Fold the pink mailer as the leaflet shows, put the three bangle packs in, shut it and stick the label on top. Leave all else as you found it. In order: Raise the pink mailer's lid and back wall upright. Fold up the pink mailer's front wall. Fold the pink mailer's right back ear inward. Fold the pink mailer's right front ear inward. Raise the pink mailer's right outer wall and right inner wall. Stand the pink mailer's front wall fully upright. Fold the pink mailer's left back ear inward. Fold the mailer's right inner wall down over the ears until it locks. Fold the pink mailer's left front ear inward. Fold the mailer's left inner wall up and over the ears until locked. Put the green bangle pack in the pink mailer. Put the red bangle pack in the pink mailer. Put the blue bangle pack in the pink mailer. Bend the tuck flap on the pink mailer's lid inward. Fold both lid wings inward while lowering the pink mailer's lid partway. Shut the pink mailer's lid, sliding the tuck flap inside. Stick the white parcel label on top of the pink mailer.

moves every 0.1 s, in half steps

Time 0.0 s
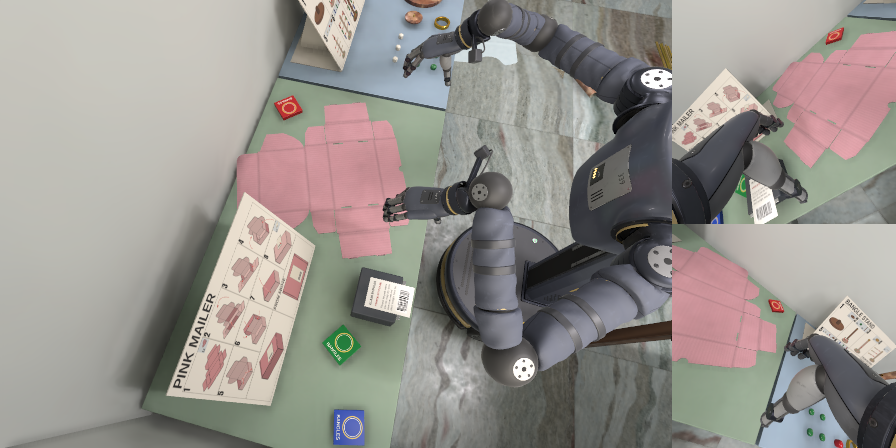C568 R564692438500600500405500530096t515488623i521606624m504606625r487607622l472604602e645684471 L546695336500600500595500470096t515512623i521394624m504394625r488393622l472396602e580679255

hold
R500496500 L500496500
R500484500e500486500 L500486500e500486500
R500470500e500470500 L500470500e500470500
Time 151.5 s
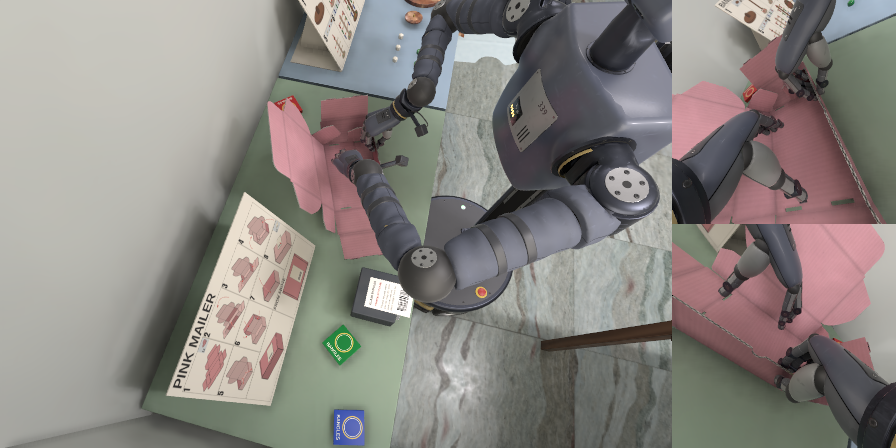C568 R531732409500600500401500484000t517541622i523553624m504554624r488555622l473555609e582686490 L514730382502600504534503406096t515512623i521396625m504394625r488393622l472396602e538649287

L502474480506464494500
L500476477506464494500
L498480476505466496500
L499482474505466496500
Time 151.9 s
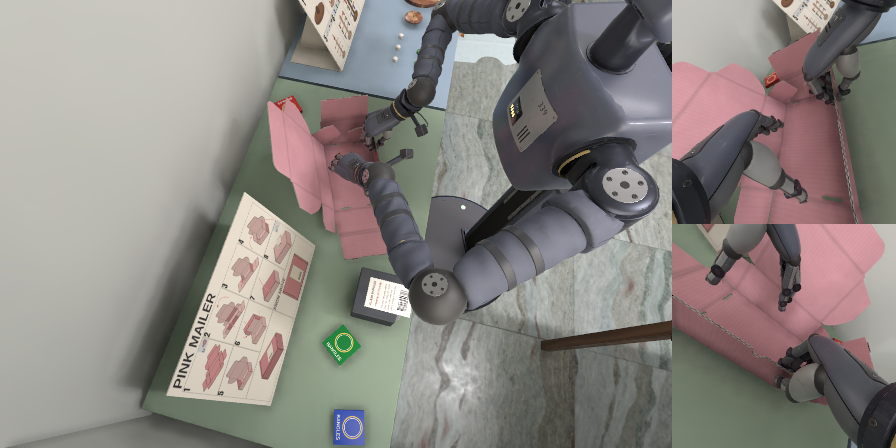C568 R531732409500600500401500484000t517541622i523553624m504554624r488555622l473555609e582686490 L514724377504600509561505421096t515512623i521396625m504394625r488393622l472396602e543653279

L502482473505464496500
L500482472505464496500
Ri497485492 L500484472505466496500
L501488471505466496500
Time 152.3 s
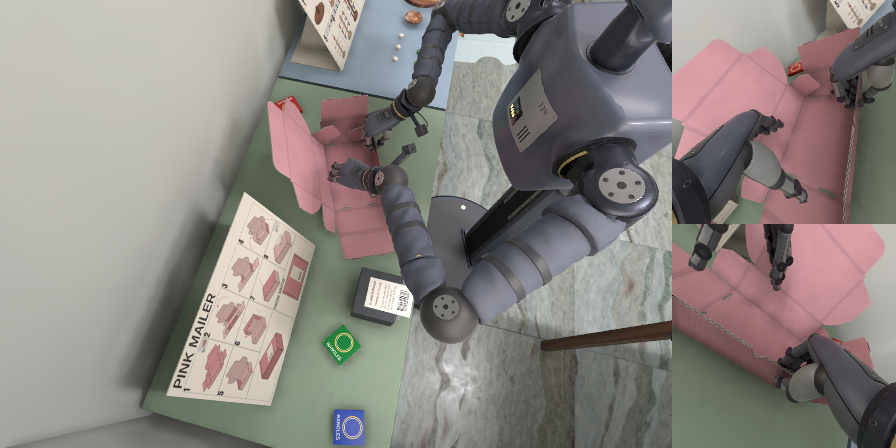C568 R531732409500600500401500485000t517541622i525553624m504554624r488555622l473554609e582686490 L515720371503599514580506440096t515512623i521396625m504394625r488393622l472396602e548657272

L503492469505466496500e519512476
Ri494484492l501499500 L504494467505466496500e518508478
L504496467505466496500
L505500468505466496500
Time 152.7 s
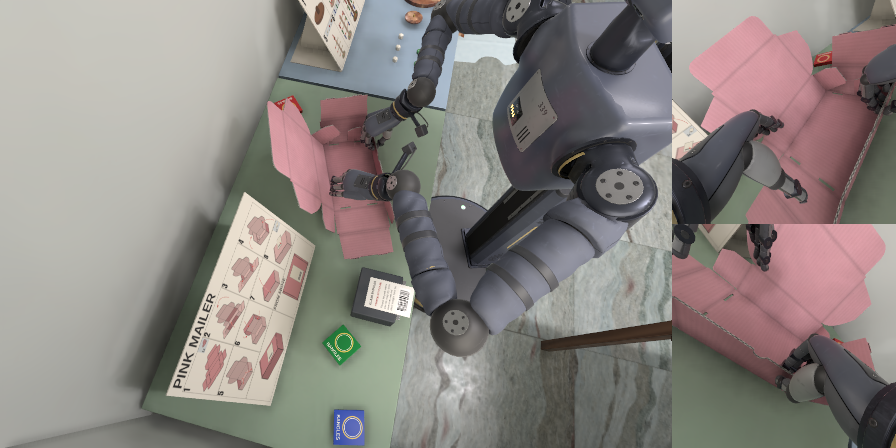C568 R531732409500600500401500484000t515541622i517553624m504554624r488555622l473554610e582686490 L515719364502598518592505461096t515512623i521396625m504394625r488393622l472396602e552660267

Ri502486494 L505500468505466496500
L505500468505466496500
L504502467503466495500
L504502467503466495500
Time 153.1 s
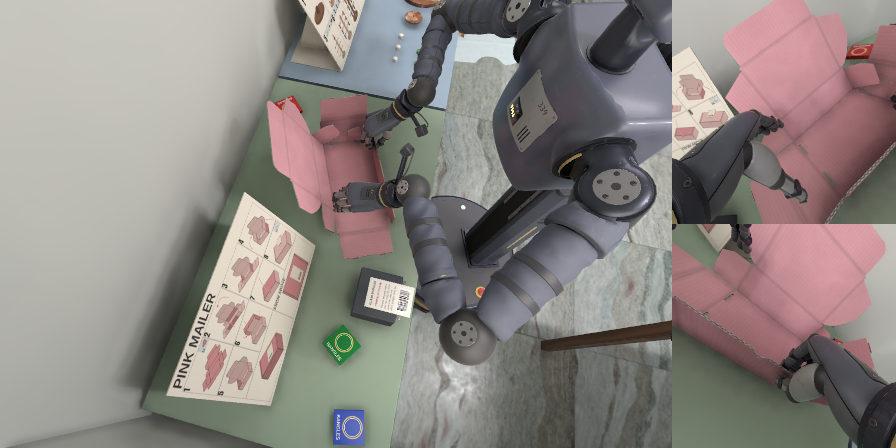C568 R531732409500600500401500484000t515541622i518554624m504554624r488555622l473554610e582686490 L516719357500597523599503486096t515512623i521396625m504394625r487393622l472396602e557664263

Rt504520491i501485493l499499499 L505502468505464496500
L505502468505464496500e512508491
L504502470505468496500e510504492
L501500482501482498500
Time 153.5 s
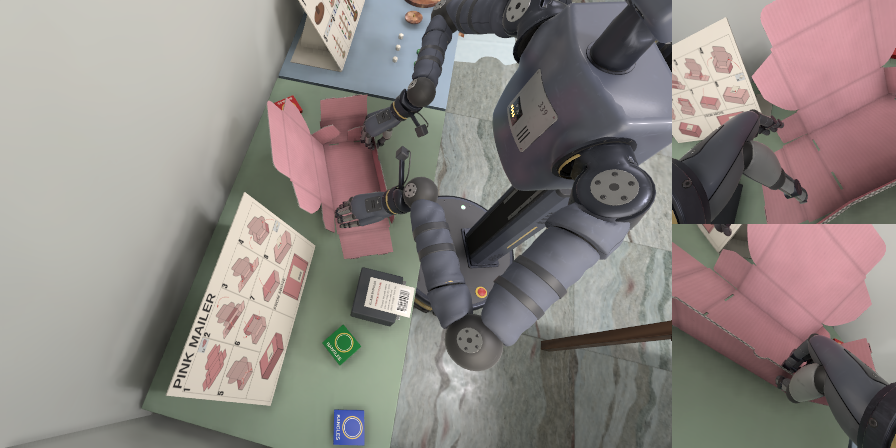C568 R531732409500600500401500484000t514541622i517553624m504554624r488555622l472554609e582686490 L517719350496596526599500513096t515512623i521396625m504394625r488393622l472396602e560666261

Rl499500500 L501500494
L500500500500500500500
hold
Rt504521491r499500500
Lt500503499i500494498m500498500
Lt500511495i500489495m500491496r500495498l500498499
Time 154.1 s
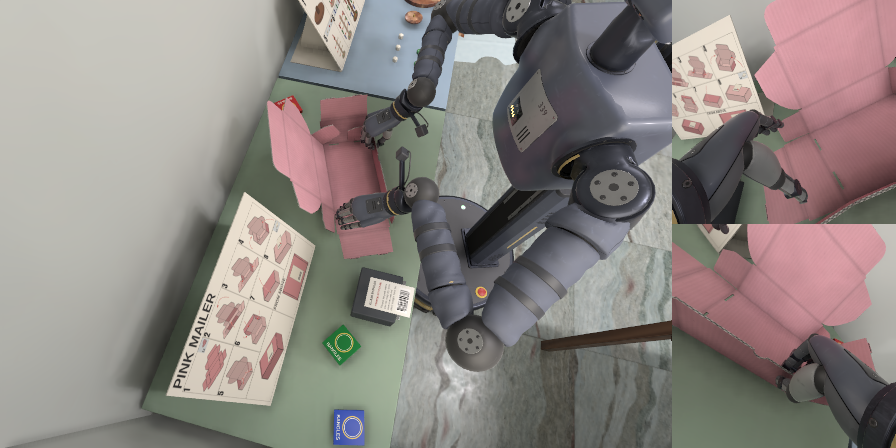C568 R531732409500600500401500484000t514541622i517553624m504554624r487555622l471555609e582686490 L518719349496596526599500515096t515513623i521395624m504394625r488393622l472396602e560667261

Lt500518490i500480487m500485491r500487492l499493495
Lt500519486i500480485m500484488r500484489l498485488
Lt501513488m500485488r500485489l498484485
Lt501507493i500492493m500490492l499489489
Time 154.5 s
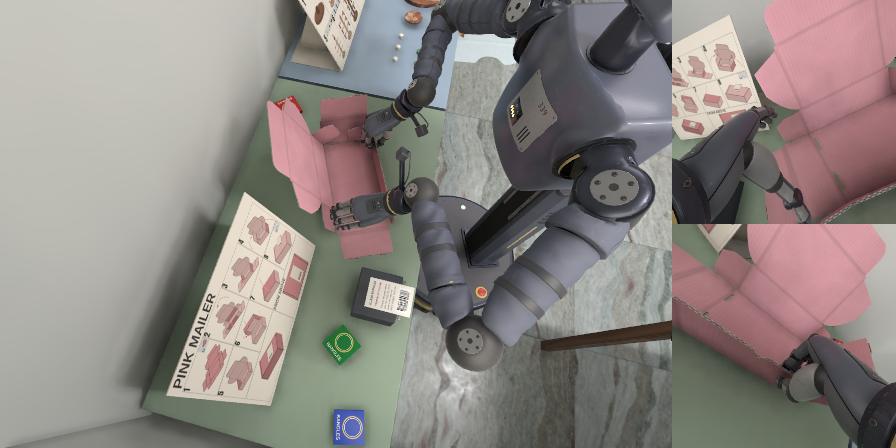C568 R531732409500600500401500484000t514541622i517553624m504554624r487555622l471555609e582686490 L518719349496596526599500515096t515534609i521374610m504375613r487377611l470382592e560666261

Lt499503497m500494495r500493494
Lt499501499l499497496
L496502500499498497500r500497497
Ri503484493 L478510498501496491500
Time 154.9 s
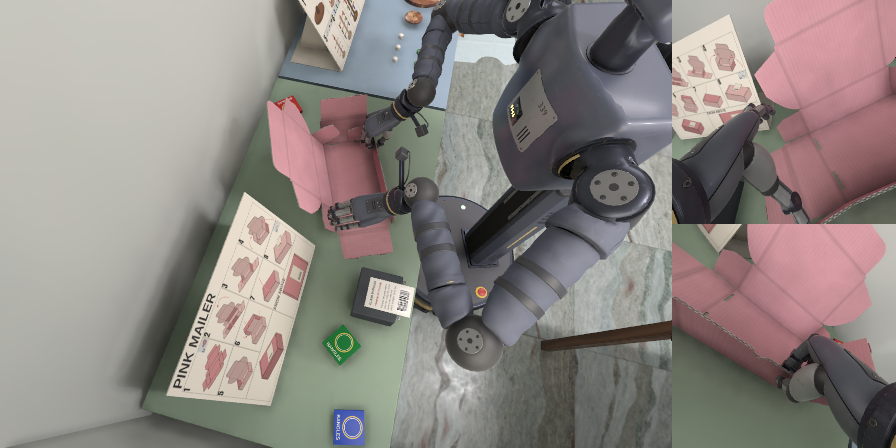C568 R531732409500600500401500484000t514541622i517554624m504555624r487555622l471555609e582686490 L517719349496597526599499516096t515536606i521370607m503369608r487370605l471380589e560666261

L459518494504492486500l499497496
L460528497503492483500
L471536501502492485500
L481542507503492488500l499497496
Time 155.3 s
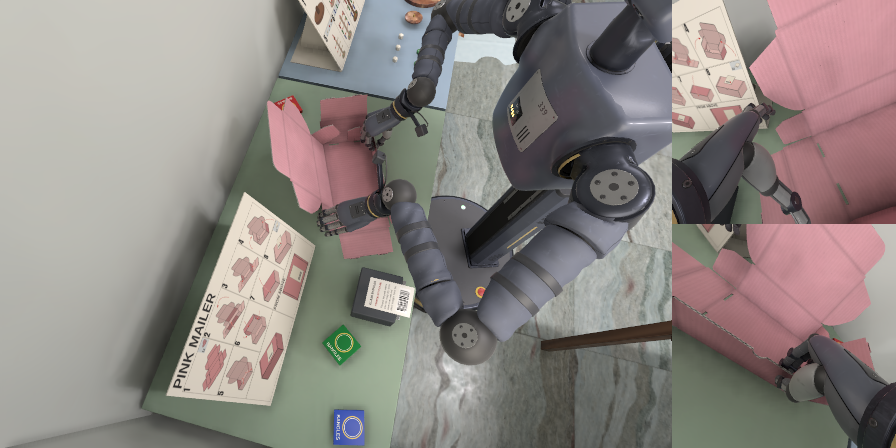C568 R531732409500600500401500484000t515541622i521553624m504555624r487555622l472555609e582686490 L510725349506596528597488521096t515536606i521370607m503369608r487369604l470379589e558667264

L488542516503492488500
L494534529505494489500e481512531
L501524538503496490500l499497496e479510534
L511508528
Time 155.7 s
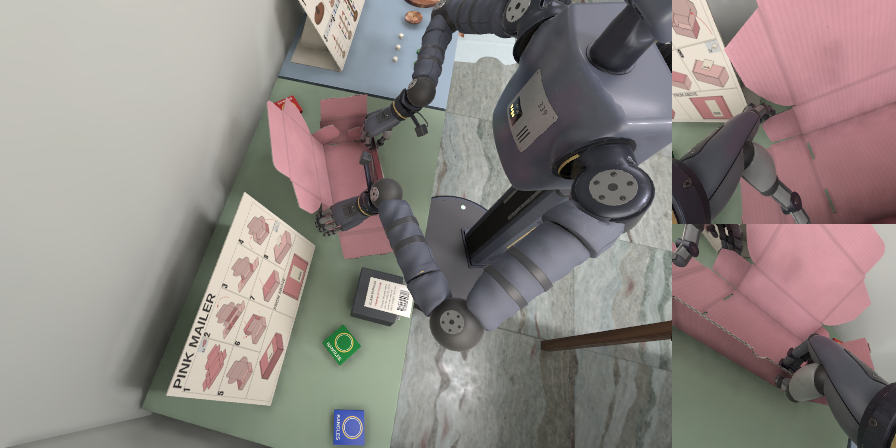C568 R531732409500600500401500485000t515541622i521553624m504555624r487555622l472555609e582686490 L509732355513594531594479525096t515536606i521370607m503369608r487369604l470379588e554671270

L523496512
L528492503l499497496
L528494503i500501500
L527496505
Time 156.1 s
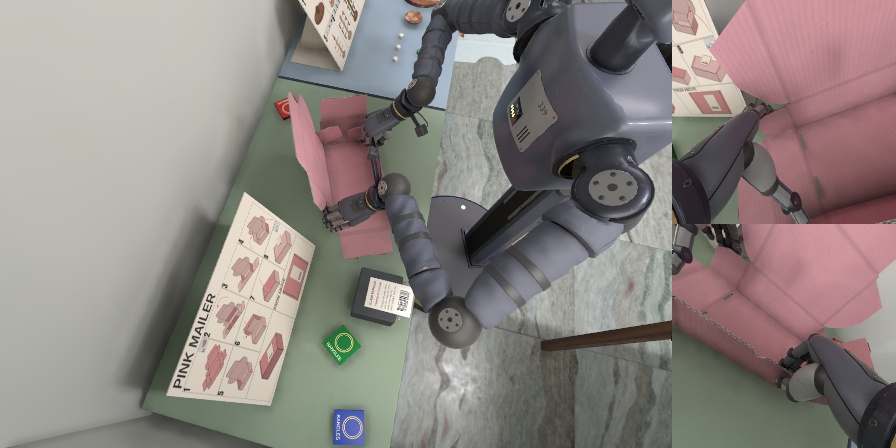C568 R531732409500600500401500485000t516541622i521553624m504555624r487555622l472555609e582686490 L514731357513594531594479525096t515536606i521369607m503369608r487369604l470378587e555672270

L530496504l499497496
L530498504i500502501
Rt503521490r501499500l501500500 L529500506
L528500508
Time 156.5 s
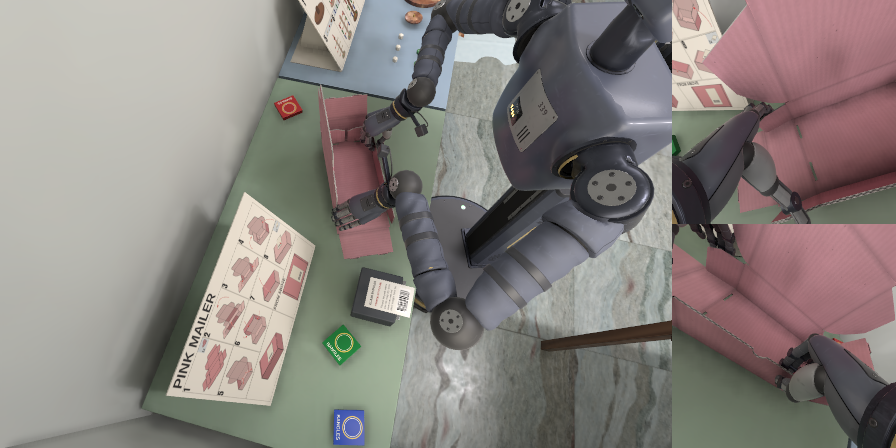C568 R531732409500600500401500484000t516541622i521553624m504555624r487555622l472555609e582686490 L521730358513594531594479525096t515536606i521370606m503369608r487369604l470377586e556673270

L525500508
L517500506
Li502502502
hold
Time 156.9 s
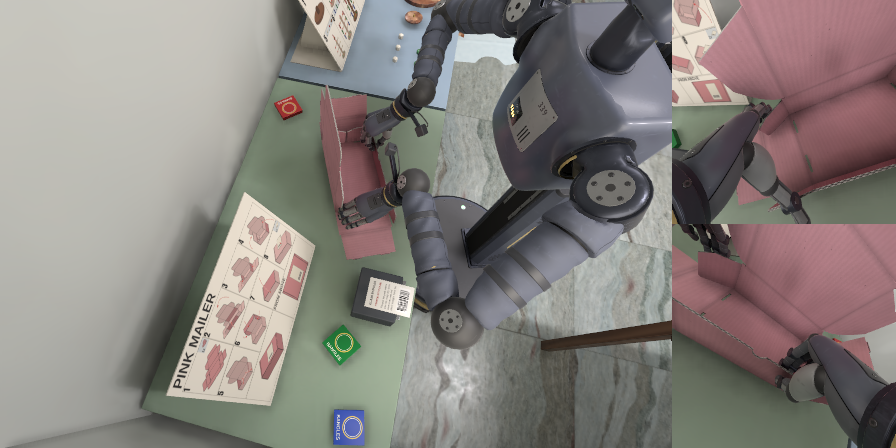C568 R531732409500600500401500484000t516541622i521553624m504555624r488556622l473555609e582686490 L524730359513594531594479526096t515536606i520369606m503369608r487369604l470377586e557674270

hold
L501504503498498503500i502503502
L502506504497494510500e495506511
L504508505495492511500i502503502
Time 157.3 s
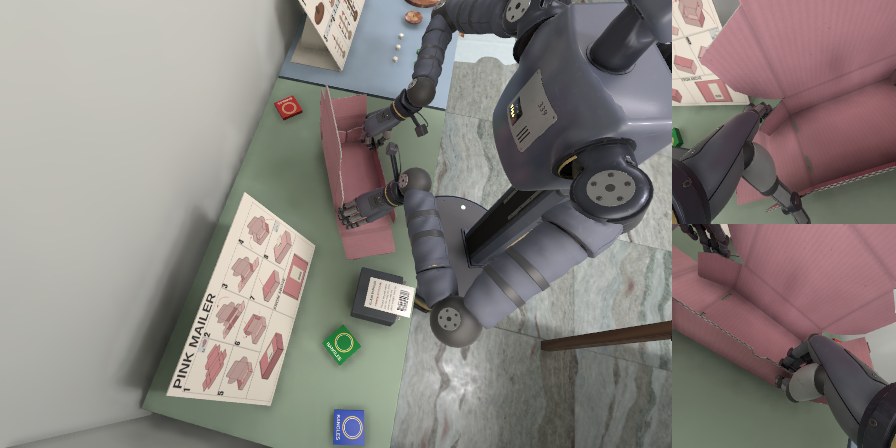C568 R531732409500600500401500484000t516541622i521553624m504555624r488556622l473555609e582686490 L525731359509595530594482528096t515536606i521370606m503369608r487369604l470377586e556675272

L504508505495492511500
L504510505495492511500
L504510505497494512500i500503502
L502512504497494512500
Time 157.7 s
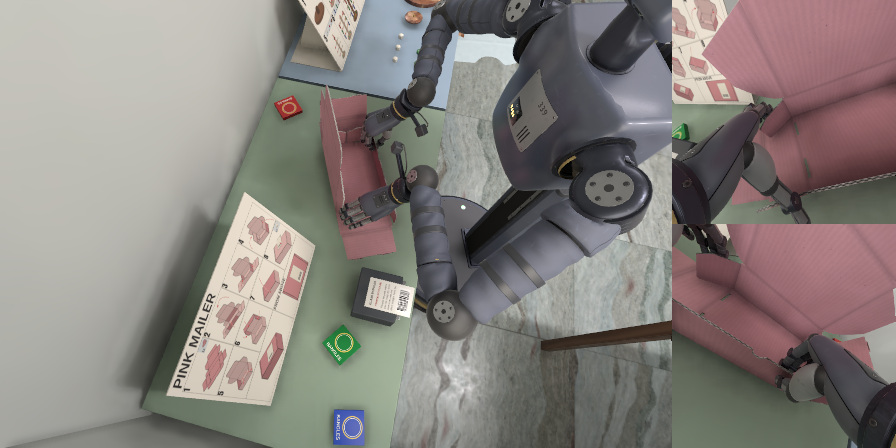C568 R531732409500600500401500484000t516541622i521553624m504555624r488556622l473556609e582686490 L525733360499596528594491534096t515536606i522370607m503369608r487369604l470377586e556678275

Rt503516493i499488494m500497498r500499500l499500500 L501512503495496511500
Rt501506498i500496498m500499499l499500500 L500510500496498507500
Rt500499500i500501500m500501500r500501500l500501500 Li499502502
Rt500498500i500502500m500502500r500502500l500502500 L498506499
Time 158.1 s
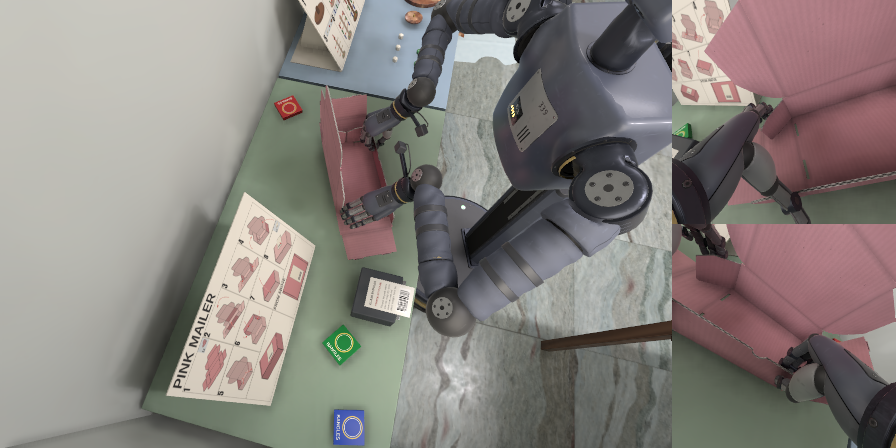C568 R531732409500600500401500484000t516540623i522554624m504556624r488556623l472556610e582686490 L525734360494596526593496536096t515536606i522371607m503369608r487369604l470377586e556680276

Rt500497500i500503500m500503500r500504500l500503500
Rt500496500i500504500m500504500r500505500l500505500
Rt500487501i500513501m500512501r500514499l500514500
Rt500479502i500521501m500515501r500517499l499518500
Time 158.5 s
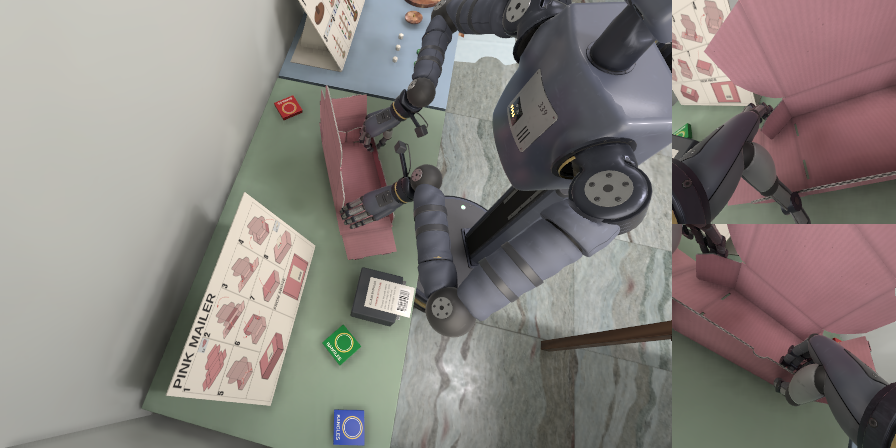C568 R531733409500600500401500484012t515534623i522561625m504562624r488563622l472564610e582686490 L525734360494596526593496536096t515536606i521370607m503369608r487369604l470377586e556680276

Rt500480501i500519501m500518501l500517500 Li499502501
Rr500511500l501512499
Rt500494500r500506500
Lt501500500i499501501
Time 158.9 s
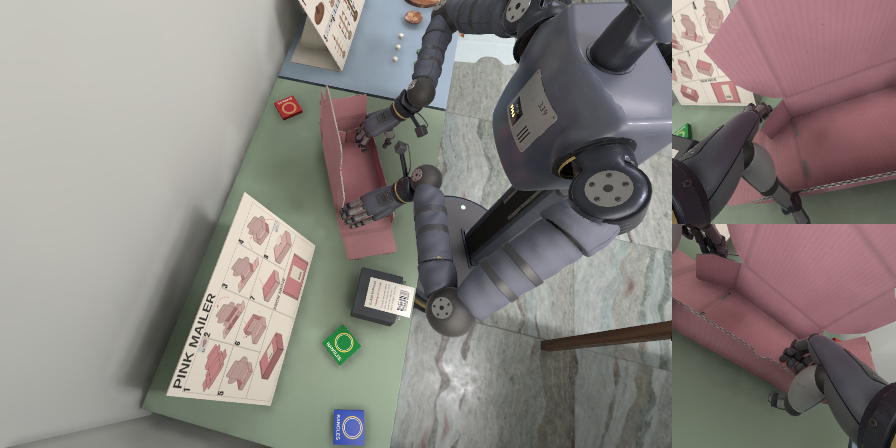C568 R531733409500600500401500484050t515515624i522580626m504579625r488580622l473582609e582686490 L525734360494596526593496536096t515536606i521371607m503369608r487369604l470377586e556680276

Rm500501500
hold
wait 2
R500498500
R501480503 Li500502501
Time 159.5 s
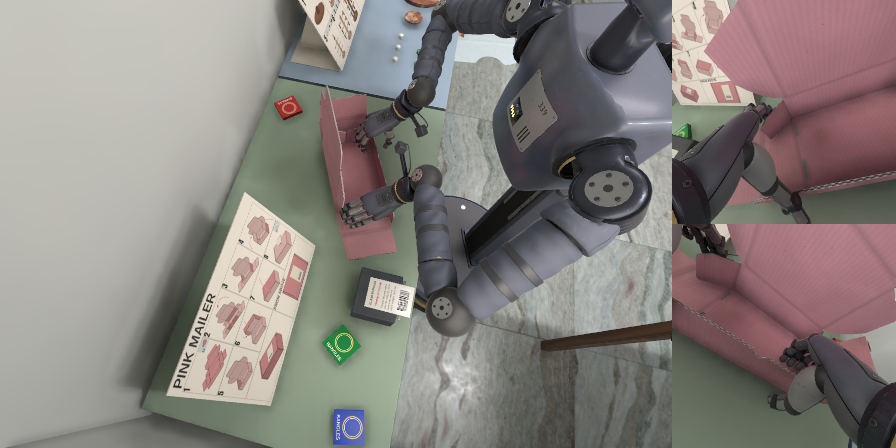C568 R531733409500600500401500484052t515513624i522580626m504580625r488581622l473583609e582686490 L525734360494596526593496535096t515537606i521370607m503369608r487369604l470377585e556680276

R500460504
R500452504500494500500
R500452507499486502500
R497454512496476502500 Li500502502
